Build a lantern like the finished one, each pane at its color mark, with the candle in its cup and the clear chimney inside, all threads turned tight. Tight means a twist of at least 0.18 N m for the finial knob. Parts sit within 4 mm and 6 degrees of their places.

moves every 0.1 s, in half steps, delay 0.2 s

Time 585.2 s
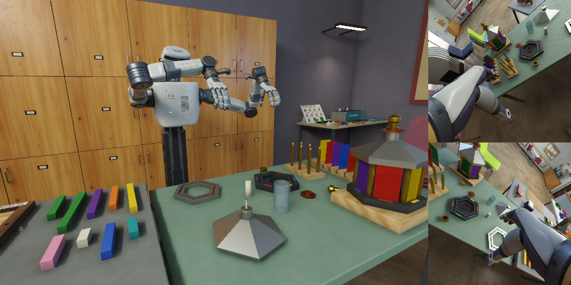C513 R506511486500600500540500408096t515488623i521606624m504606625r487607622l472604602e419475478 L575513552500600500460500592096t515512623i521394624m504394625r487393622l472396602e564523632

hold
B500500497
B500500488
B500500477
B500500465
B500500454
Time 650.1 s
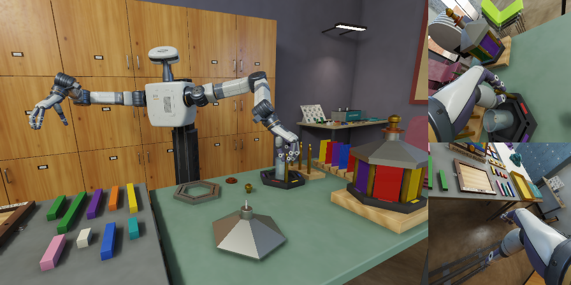C513 R315524476500600500465500406096t515488623i521606624m504606625r487607622l472604602e290492574 L569563445502600499419502559006t515465624i523446625m506442625r490457556l478458551e559482536

Lr500501502
Ll501501501
Lt500497499i500502499m500502499r500499500
Lt500500499i500500499m500501500r500499499l500499499
Lt500502500i500498500m500498500
Lt500504500i500496500m500495500
Lt500510500i501488500m500489500r500501502l500501501
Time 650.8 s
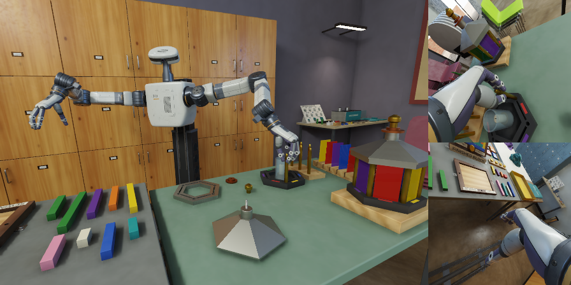C513 R315524476500600500465500406096t515488623i521606624m504606625r487607622l472604602e290492574 L569563445502600499419502559007t515465624i524445625m506442626r490457557l478459552e559482536

Li500486500m500489500r500502504l500502503
Li500490500m500494500r500500504l501503504
Lr500500504l501501505
Lt501500500r499500503
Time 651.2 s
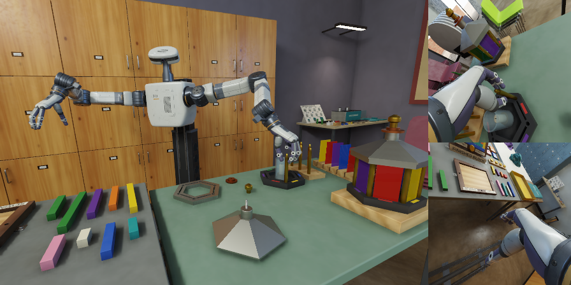C513 R315524476500600500465500406096t515488623i521606624m504606625r487607622l472604602e290492574 L569563445502600499419502559028t514474624i524433625m506431626r490459560l478460553e559482536

Ll500500503
Li500501500r500500502
Lr500500502l500500502
hold
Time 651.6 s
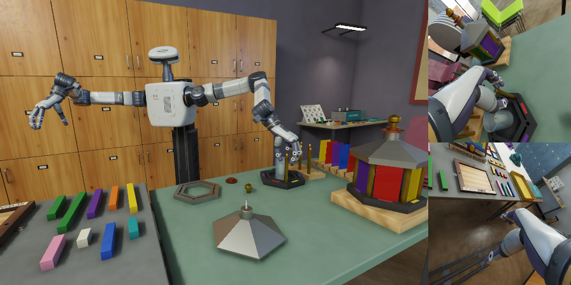C513 R315524476500600500465500406096t515488623i521606624m504606625r487607622l472604602e290492574 L569563445502600499419502559029t515475624i524431625m506431625r490458565l478461559e559482536

Lr500501501
L500486500
L500460500r500501501
L503430503
L505408506501498499500
L523418517500494500500e501476534
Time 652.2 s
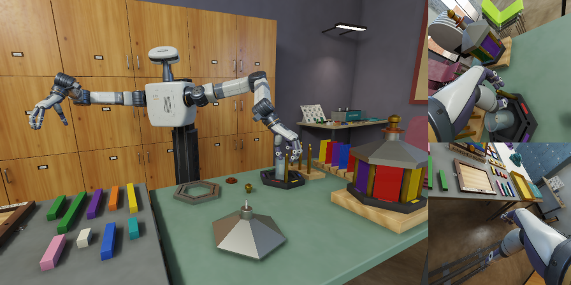C513 R315524476500600500465500406096t515488623i521606624m504606625r487607622l472604602e290492574 L569559445502600499419502559029t515475624i524432625m506431625r490459566l478461560e559479538

L550444535501490501500e501474540
L575478551501484501500
L587500559501482501500
L590510562500480503500
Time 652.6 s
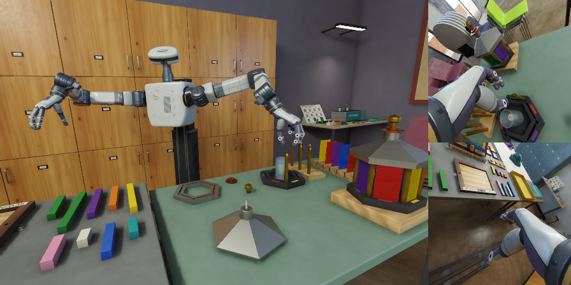C513 R315524476500600500465500406096t515488623i521606624m504606625r487607622l472604602e290492574 L576545450502600500416502555029t515475624i524432625m506431625r490460566l478461560e559474545

L590512562500480503500
L586514560501482501500
L582520558500482500500
L564528545500486500500
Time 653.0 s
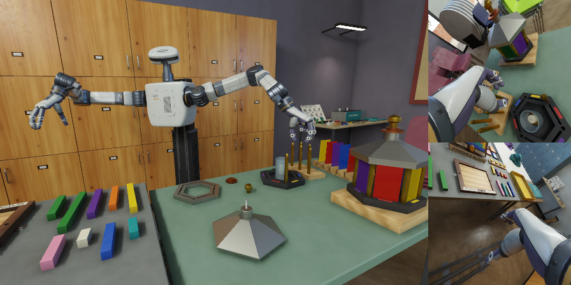C513 R315524476500600500465500406096t515488623i521606624m504606625r487607622l472604602e290492574 L593547462500600500410500543029t515475624i524432625m506431625r490460566l478461560e558470551

L537538526
L512536508
hold
hold
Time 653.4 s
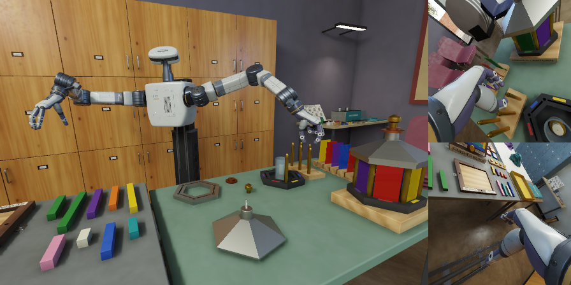C513 R315523476500600500465500406096t515488623i521606624m504606625r487607622l472604602e290492574 L603552469500600500407500536029t515475624i524432625m506431625r490460566l478461560e559471552

L500500500
hold
hold
L499502499
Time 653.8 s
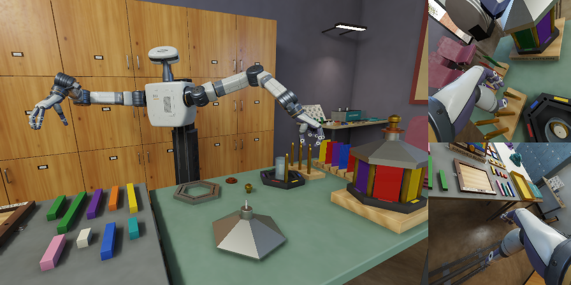C513 R315524476500600500465500406096t515488623i521606624m504606625r487607622l472604602e290492574 L604554469500600500407500536029t515475624i524432625m506431625r490460566l478461560e559471551

hold
hold
hold
L500512500t500496500i500505500m500505500
L500526500
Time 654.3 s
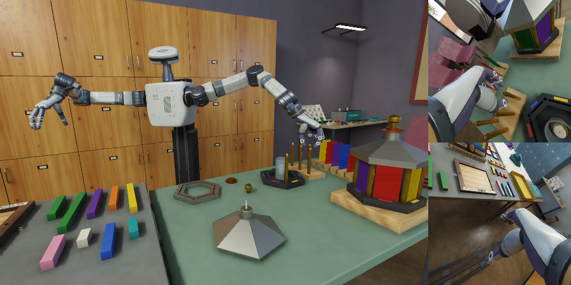C513 R315524476500600500465500406096t515488623i521606624m504606625r487607622l472604602e290492574 L603554469500600500407500536029t515475624i524432625m506431625r490460566l478461560e559471551

L500538500t500496500i500505500m500505500
L500538500t500496500i500505500m500505500
L501536501t500496500i500505500m500505500
L500528500500498500500i500505500m500506500
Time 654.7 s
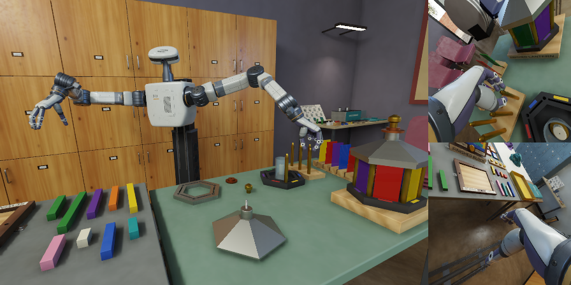C513 R315524476500600500465500406096t515488623i521606624m504606625r487607622l472604602e290492574 L603560469500600500407500536018t515470624i524438625m506437626r490460566l478461560e559473549

L500518500t500496500i500505500m500506500
Lt499496500i500505500m500506500
Lt499496500i500506500m500506500
Lt500499499i499501499m500501499
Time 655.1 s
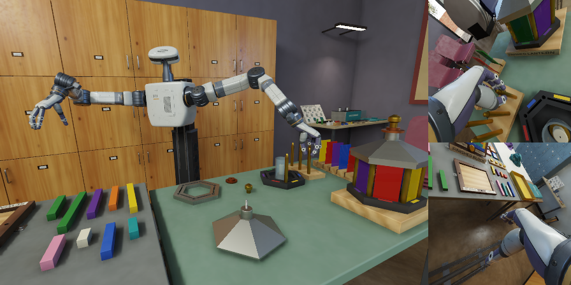C513 R315524476500600500465500406096t515488623i521606624m504606625r487607622l472604602e290492574 L603564469500600500407500536008t515467624i524443626m506444626r490460566l478461560e559475548

Lt501494498i499502499m500502498r500500499l501500499
Lt501490497i499503498m500503497r500500497l501500497
hold
Li499505498r500500497
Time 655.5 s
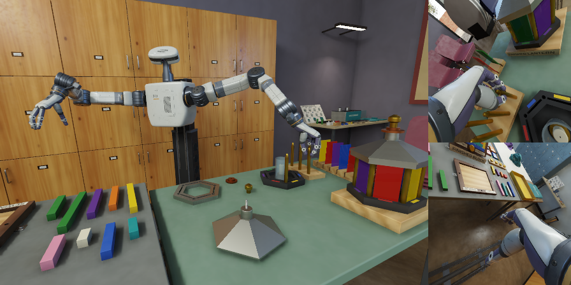C513 R315524476500600500465500406096t515488623i521606624m504606625r487607622l472604602e290492574 L603564469500600500407500536007t515466624i524444626m506445625r490460565l479461559e559475548

Lr500500497l501500498
Ll501500498
Lr500500497l500500498
Ll500500498
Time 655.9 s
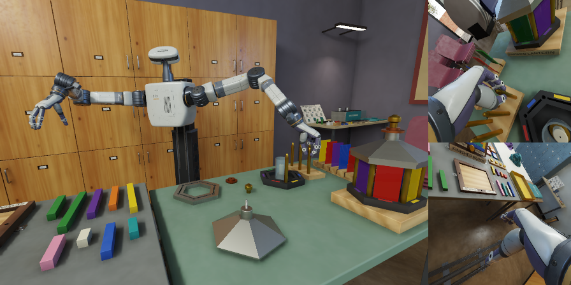C513 R315524476500600500465500406096t515488623i521606624m504606625r487607622l472604602e290492574 L603564469500600500407500536006t515465624i524444625m506445625r490460561l479461555e559475548

Lr500499497l500500498
L500494500
L500472500r500499498l500499498
L499442499
L490414498
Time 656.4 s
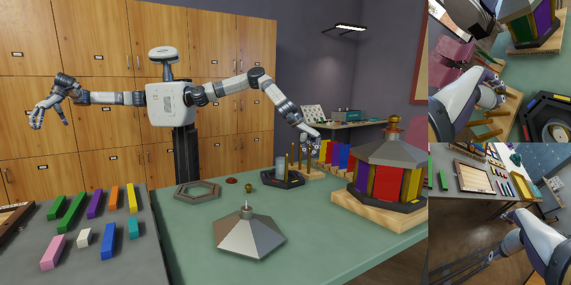C513 R315524476500600500465500406096t515488623i521606624m504606625r487607622l472604602e290492574 L603563469500600500407500536006t515465624i524444625m506445625r490459558l479460553e559474548

L478402496t501492498r500499499l500499499
L454406490
L434420484
L413442478r499499499
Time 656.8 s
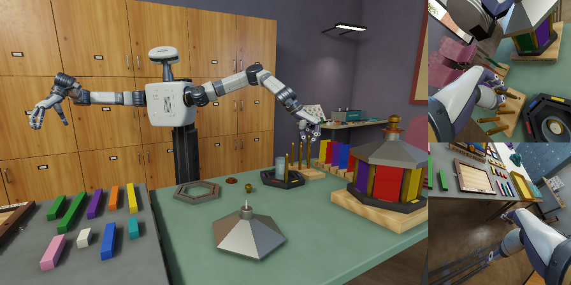C513 R315523476500600500465500406096t515488623i521606624m504606625r487607622l472604602e290492574 L601548469500600500406500535006t515465624i524444625m506445625r490458557l478459552e558470552

L402460475
L394476474
L392482473
L392490473
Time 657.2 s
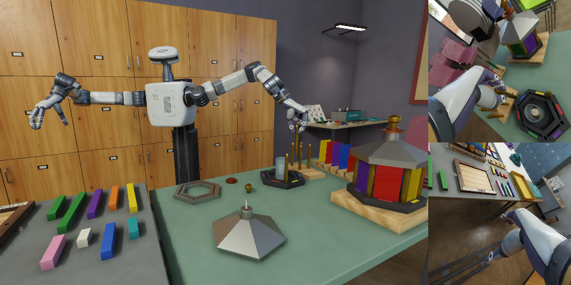C513 R315524476500600500465500406096t515488623i521606624m504606625r487607622l472604602e290492574 L584537464501600500407500535006t515465624i524444625m506445625r490457556l478459551e557466554

L395502473
L405530475
L420558480
L444584486
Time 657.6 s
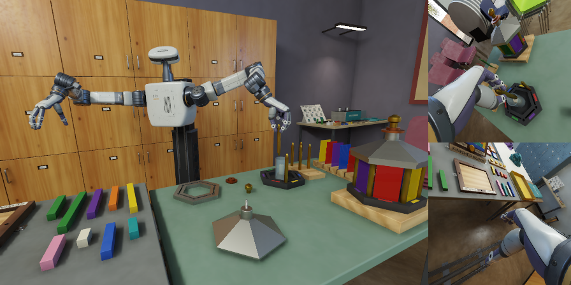C513 R315524476500600500465500406096t515488623i521606624m504606625r487607622l472604602e290492574 L561537459501600500407501535006t515465624i524444625m506445625r490457556l478459551e557468546

L469596493
L487586498
L497568500
L500538500
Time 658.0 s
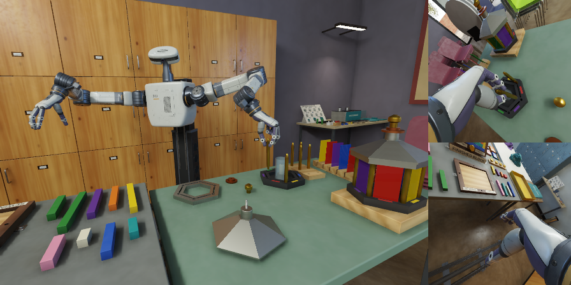C513 R315524476500600500465500406096t515488623i521606624m504606625r487607622l472604602e290492574 L553554457500600500407500536006t515465624i524444625m506445625r490457556l478459551e558475538

hold
hold
hold
hold
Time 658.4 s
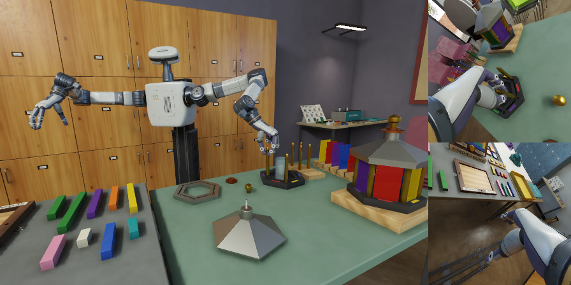C513 R315524476500600500465500406096t515488623i521606624m504606625r487607622l472604602e290492574 L553558457500600500407500536006t515465624i524444625m506445625r490457556l478459551e558477537

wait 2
L501500499500500503500
L503502500500500506500t502492497m500503499
L503508500
L503512500
L500520500t501493498m500502499
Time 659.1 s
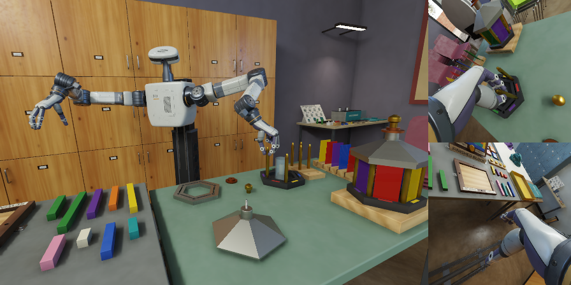C513 R315524476500600500465500406096t515488623i521606624m504606625r487607622l472604602e290492574 L554559457498600500407498536006t516465624i524444625m506445625r490457556l478459551e558477537

L500522500t501495499i499504499m500502500r500500501
L499522501t501494499l501500501
Li499505499
Lt501492498i499506498m500502499
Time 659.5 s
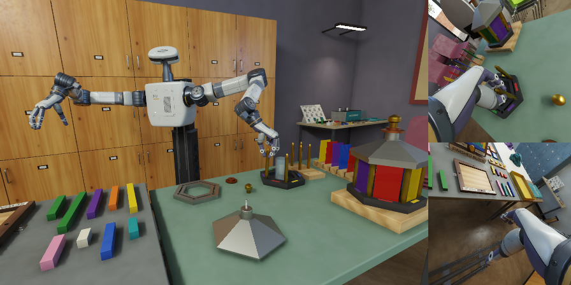C513 R315524476500600500465500406096t515488623i521606624m504606625r487607622l472604602e290492574 L554562457498600500407498536006t516465624i524444626m506445625r490458557l478459551e558478536

hold
Lr500500499l500500499
Li498505498
Lr500499499
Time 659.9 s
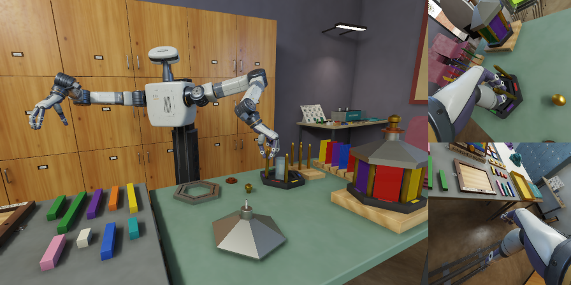C513 R315524476500600500465500406096t515488623i521606624m504606625r487607622l472604602e290492574 L554562457498600500407498536005t516465624i525444626m507445625r490457557l479459552e558478536

hold
hold
L500498500
L500494500
L500494500
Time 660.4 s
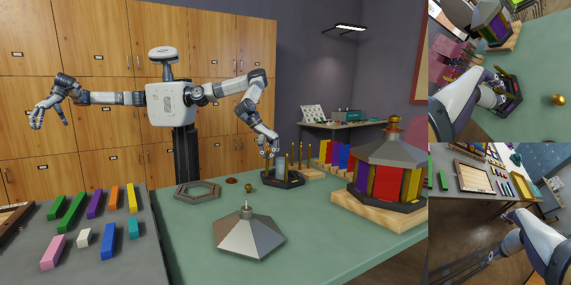C513 R315524476500600500465500406096t515488623i521606624m504606625r487607622l472604602e290492574 L554562457498600500407498536006t516465624i524444626m507445625r490457556l478459551e558478536

Lt501494498i499505498m500501499
L501496501r500501501l500500501
hold
L500498500r500501502l501500502
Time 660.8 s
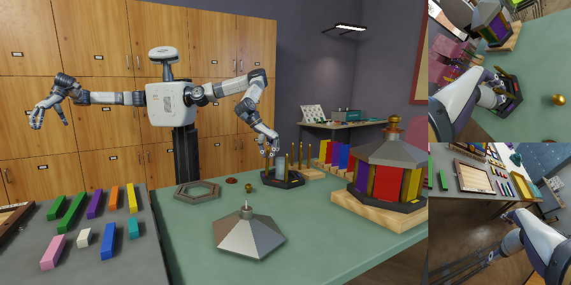C513 R315524476500600500465500406096t515488623i521606624m504606625r487607622l472604602e290492574 L554562457498600500407498536006t516465624i524444626m507445625r490457556l478459551e558478536

hold
hold
L500500503497500497500
L501502504495500494500
L501506504
